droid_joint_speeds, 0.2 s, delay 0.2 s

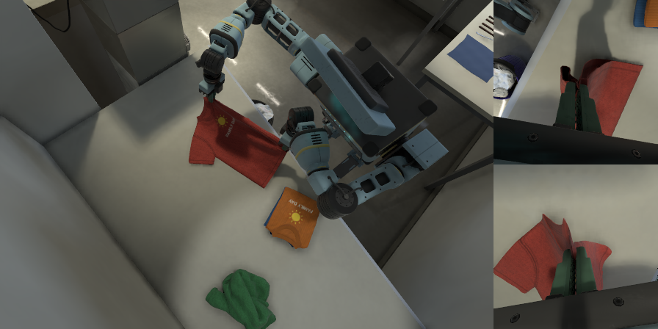R joints -8 111 39 107 103 -78 -81, 480 -429 137, 7 2 -100, -93 -35 -7, 4. L joints 129 0 -86 112 94 -93 42, 338 -70 135, 6 1 -100, 94 35 6, 4. Torso joints 312. Base. Camera 817 219 1117, -28 -29 -92, -83 55 8

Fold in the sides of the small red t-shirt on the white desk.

[0.05, -0.02, 0.01, 0.01, 0.02, -0.04, -0.01, 1.00, 0.03, -0.02, 0.03, -0.01, 0.03, -0.03, 0.01, 1.00, 0.000, 0.000, 0.000, 0.00]
